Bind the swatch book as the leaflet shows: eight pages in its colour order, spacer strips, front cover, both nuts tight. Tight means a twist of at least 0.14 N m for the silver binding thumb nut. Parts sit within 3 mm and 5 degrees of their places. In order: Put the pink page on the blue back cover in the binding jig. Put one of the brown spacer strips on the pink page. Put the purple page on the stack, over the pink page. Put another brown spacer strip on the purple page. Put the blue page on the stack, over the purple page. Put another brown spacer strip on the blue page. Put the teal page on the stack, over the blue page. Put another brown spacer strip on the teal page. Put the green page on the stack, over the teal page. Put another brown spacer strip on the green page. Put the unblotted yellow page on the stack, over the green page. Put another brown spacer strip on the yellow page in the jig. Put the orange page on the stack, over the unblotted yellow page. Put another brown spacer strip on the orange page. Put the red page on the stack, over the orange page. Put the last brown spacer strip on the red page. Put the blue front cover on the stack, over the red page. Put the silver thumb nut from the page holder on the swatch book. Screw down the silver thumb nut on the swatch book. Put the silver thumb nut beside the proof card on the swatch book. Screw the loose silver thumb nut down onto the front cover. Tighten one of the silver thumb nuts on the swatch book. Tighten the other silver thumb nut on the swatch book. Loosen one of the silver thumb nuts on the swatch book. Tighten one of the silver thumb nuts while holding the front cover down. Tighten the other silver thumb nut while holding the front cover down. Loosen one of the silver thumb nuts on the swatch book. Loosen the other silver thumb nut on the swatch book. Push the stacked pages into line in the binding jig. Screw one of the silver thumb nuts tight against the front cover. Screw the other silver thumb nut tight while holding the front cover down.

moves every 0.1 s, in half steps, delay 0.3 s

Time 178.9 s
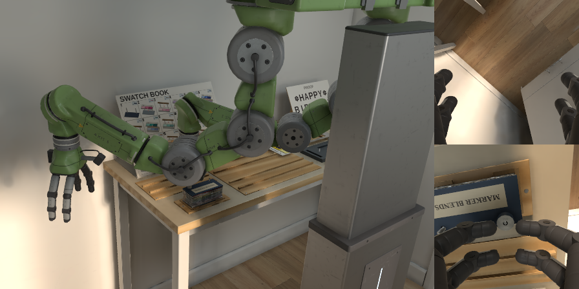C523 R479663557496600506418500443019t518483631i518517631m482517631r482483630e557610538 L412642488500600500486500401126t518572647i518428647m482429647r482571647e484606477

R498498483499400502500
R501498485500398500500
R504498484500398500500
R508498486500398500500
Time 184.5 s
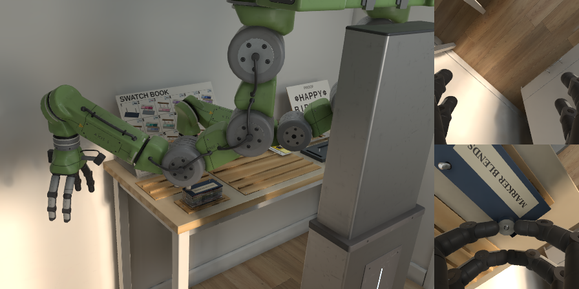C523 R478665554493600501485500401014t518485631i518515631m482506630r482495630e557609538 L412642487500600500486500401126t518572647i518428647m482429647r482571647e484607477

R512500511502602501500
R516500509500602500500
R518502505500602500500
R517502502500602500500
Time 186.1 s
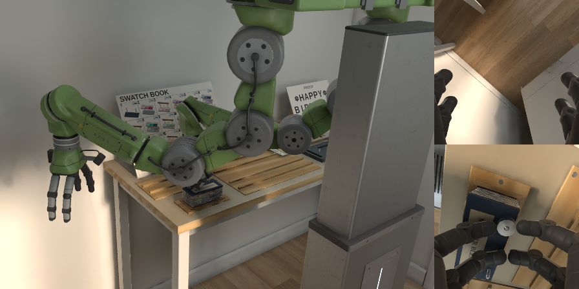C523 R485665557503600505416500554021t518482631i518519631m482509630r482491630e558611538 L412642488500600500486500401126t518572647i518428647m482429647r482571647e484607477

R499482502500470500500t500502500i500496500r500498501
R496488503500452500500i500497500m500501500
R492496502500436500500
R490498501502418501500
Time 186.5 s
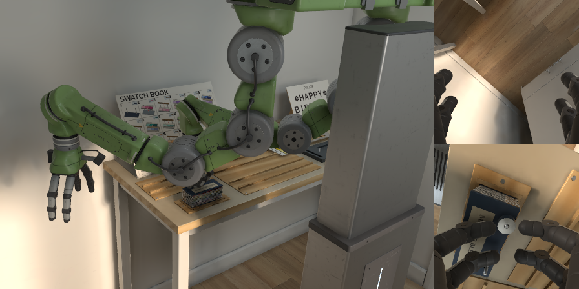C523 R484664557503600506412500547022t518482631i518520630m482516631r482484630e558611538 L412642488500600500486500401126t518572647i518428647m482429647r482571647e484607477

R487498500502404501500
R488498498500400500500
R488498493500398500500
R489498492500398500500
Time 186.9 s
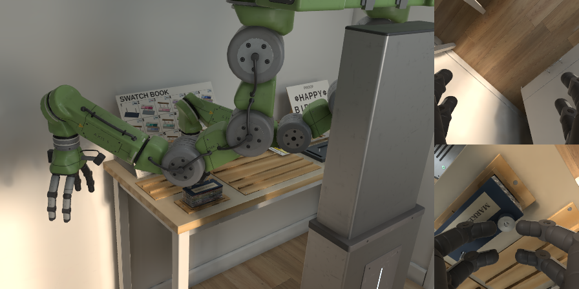C523 R482663558499600507400500495019t518483631i518518631m482517631r482483631e557610538 L412642488500600500486500401126t518572647i518428647m482429647r482571647e484607477

R492498489500398500500
R494498485499398502500
R497498485499400502500
R499500486500400500500
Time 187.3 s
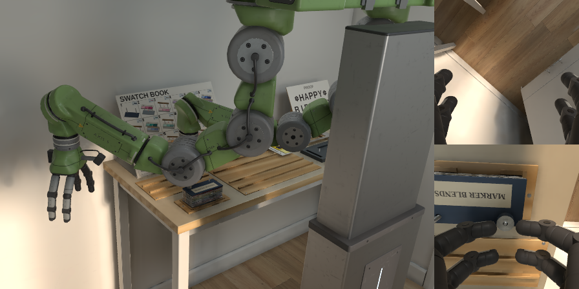C523 R479663556495600505432500427019t518483631i518518631m482517631r482483631e557609538 L412642488500600500486500401126t518572647i518428647m482429647r482571647e484607477

R501498485502398501500
R506498485502398501500
R509500484500398500500
R509498487500398500500
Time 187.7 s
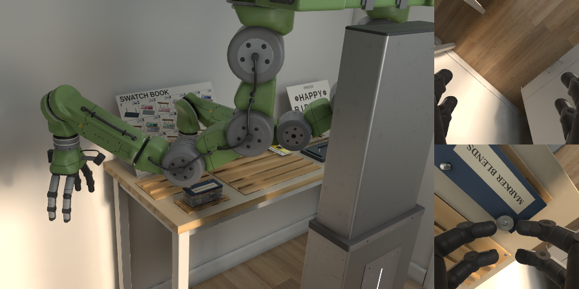C523 R477663553493600500501500400019t518483631i518518631m482517631r482483631e557608538 L412642488500600500486500401126t518572647i518428647m482429647r482571647e484607477

R513498489500400500500
R515498490500400500500
R518500492500398500500
R518498496500398500500
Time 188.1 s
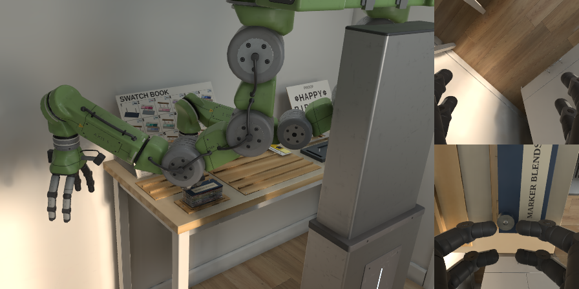C523 R479663550495600495571500429019t518483631i518518631m482517631r482483631e557607538 L412642488500600500486500401126t518572647i518428647m482429647r482571647e484607477

R519500499500398500500
R517498502500398500500
R516498504500398500500
R517498507500398500500
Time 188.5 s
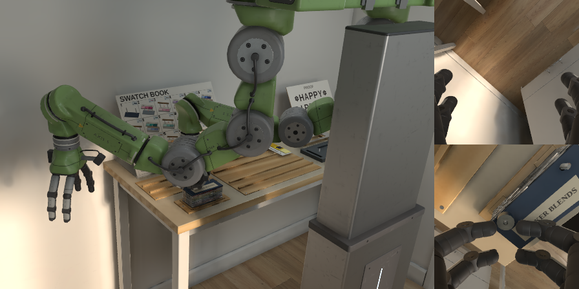C523 R482663548500600493600500498019t518483631i518518631m482517631r482483631e558606538 L412642488500600500486500401126t518572647i518428647m482429647r482571647e484607477

R516500509500400500500
R512504511500400500500
R509510512500402500500
R507510513500414500500
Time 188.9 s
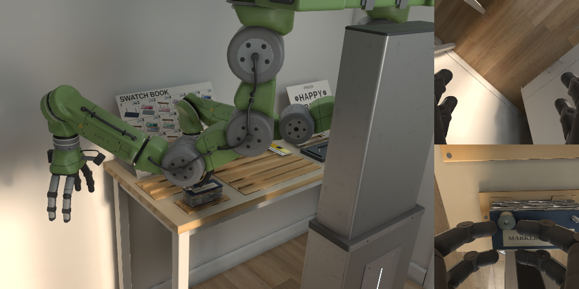C523 R485663550505600495573500568019t518483631i518518631m482517631r482483631e558603538 L412642488500600500486500401126t518572647i518428647m482429647r482571647e484607477

R505506512500430500500t500503500i500497500m500497500r500504500
R502502508500446500500t500505500i500495500m500495500r500505500
R503498504500462500500r500505500
R502498501502482501500t500499500i500501500m500495500r500505500
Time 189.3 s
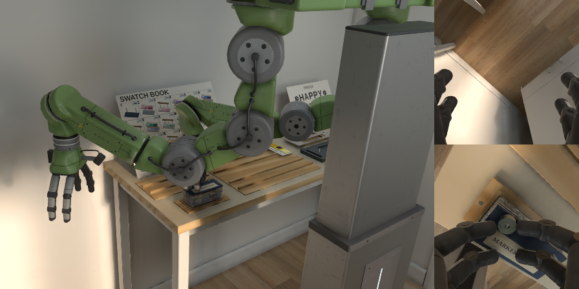C523 R487665552507600499514500599019t518483631i518518631m482517631r482483631e558601538 L412642488500600500486500401126t518572647i518428647m482429647r482571647e484607477

Ri500500499m500495500r500505500
R503500499500500500500m500495500r500505500
Rm500495500r500505500
Rm500495500r500505500
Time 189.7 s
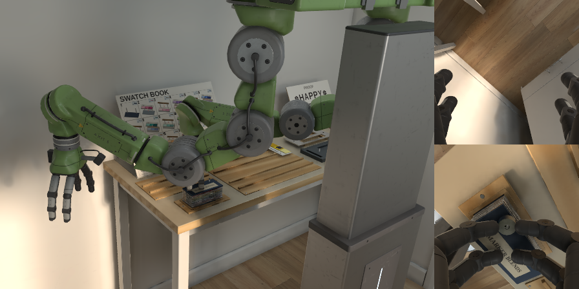C523 R487665553507600501491500600016t518485631i518517631m482512631r482489631e558600538 L412642488500600500486500401126t518572647i518428647m482429647r482571647e484607477

Rt500503499i500496498m500498498r500503498
R503498499499508502500t500506498i500492497m500495496r500506496
R502498496499520502500t500505498i500494497m500496496r500504496
R502498492500538500500t500505498i500493497m500495497r500505497
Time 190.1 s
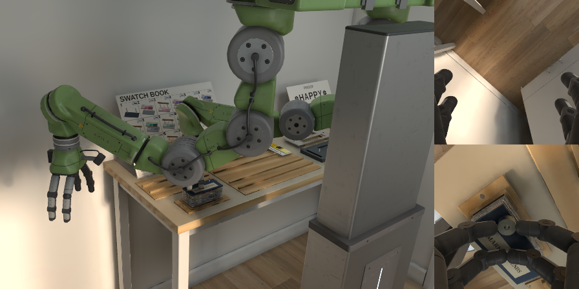C523 R487665553507600501491500600017t518484631i518517631m482507631r482493632e558600538 L412642488500600500486500401126t518572647i518428647m482429647r482571647e484607477

R501500489500556500500
R499500488500572500500t500505498i500493497m500494497r500506497
R498498487500588500500t500505497i500491496m500493496r500507496
R495498488500598500500t500506497i500490496m500492496r500508496
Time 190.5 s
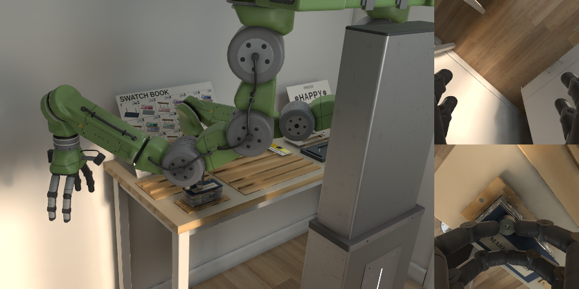C523 R487665552507600499512500599014t518486630i518516630m482506629r482494630e558601538 L412642488500600500486500401126t518572647i518428647m482429647r482571647e484607477

R492500489500600500500t500507496i500489495m500491495r500509495e497504501 Le497502501
R491500491500602500500t500508496i500488494m500490494r500510494
R490500493500602500500t500508495i500487493m500489494r500511493
R488500496500602500500
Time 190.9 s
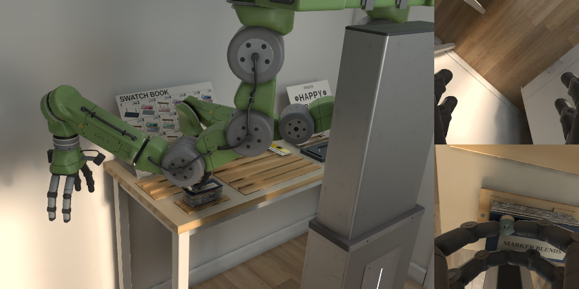C523 R485665550505600495571500570013t518486630i518515630m482506629r482495630e558603538 L412642487500600500486500401126t518572647i518428647m482429647r482571647e484607477

R488500498499602502500
R488500501499602502500
R489500503500602500500
R490500506500602500500
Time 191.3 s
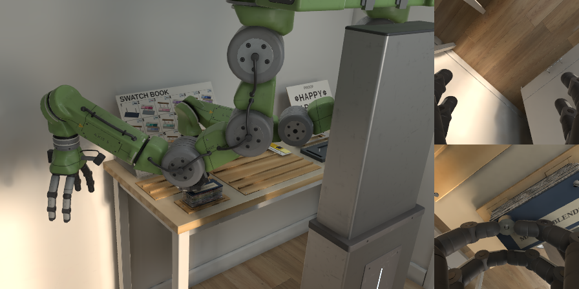C523 R482665548500600493600500501013t518486630i518515630m482506629r482495630e558605538 L412642487500600500487500401126t518572647i518428647m482429647r482571647e484607477

R491500509500602500500
R493500512499602502500
R495500513499602502500
R499500515500602500500 L503498499
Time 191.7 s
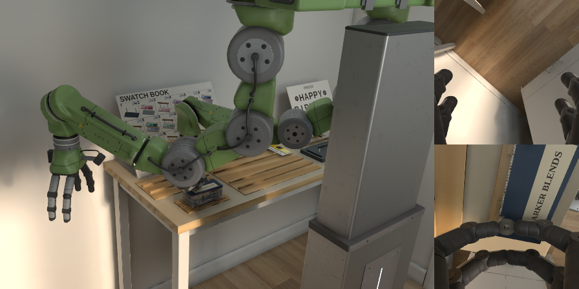C523 R479665550495600495573500431013t518486630i518515630m482506629r482495630e558607538 L412642488500600500486500401126t518572647i518428647m482429647r482571647e484607477

R501500514500602500500
R504500514500602500500
R506500515500602500500
R509500512500602500500
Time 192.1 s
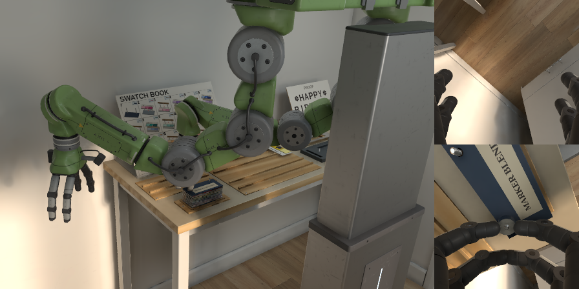C523 R477665553493600500505500400013t518486630i518515630m482506629r482495630e557608538 L412642487500600500486500401126t518572647i518428647m482429647r482571647e484607477

R512498511500602500500
R513500509500602500500
R515500506502602501500
R518498505502602501500
